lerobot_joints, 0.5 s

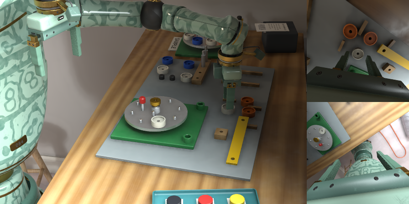R joints 137 12 -87 102 -90 113 -125, 349 12 295, 0 0 -100, 0 -100 0, 110. L joints 84 53 -68 70 117 -117 -91, 574 428 48, -1 0 -100, 57 -82 0, 50. Torso joints 268. Base. Camera 1135 -722 794, -50 70 -51, 82 57 -4
{"right_j1.pos": 137.0, "right_j2.pos": 11.6, "right_j3.pos": -86.7, "right_j4.pos": 101.7, "right_j5.pos": -89.9, "right_j6.pos": 113.1, "right_j7.pos": -125.1, "right_grip.pos": 100, "left_j1.pos": 84.3, "left_j2.pos": 53.0, "left_j3.pos": -68.1, "left_j4.pos": 70.4, "left_j5.pos": 117.1, "left_j6.pos": -117.1, "left_j7.pos": -90.9, "left_grip.pos": 46, "t1.pos": 267.7, "forward.pos": 0.0, "left.pos": 0.0, "turn_left.pos": 0.0}

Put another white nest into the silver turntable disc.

{"right_j1.pos": 137.0, "right_j2.pos": 11.6, "right_j3.pos": -86.7, "right_j4.pos": 101.7, "right_j5.pos": -89.9, "right_j6.pos": 113.1, "right_j7.pos": -125.1, "right_grip.pos": 100, "left_j1.pos": 81.5, "left_j2.pos": 52.5, "left_j3.pos": -67.6, "left_j4.pos": 69.7, "left_j5.pos": 114.1, "left_j6.pos": -113.5, "left_j7.pos": -93.2, "left_grip.pos": 46, "t1.pos": 267.7, "forward.pos": -0.1, "left.pos": -0.1, "turn_left.pos": 0.0}
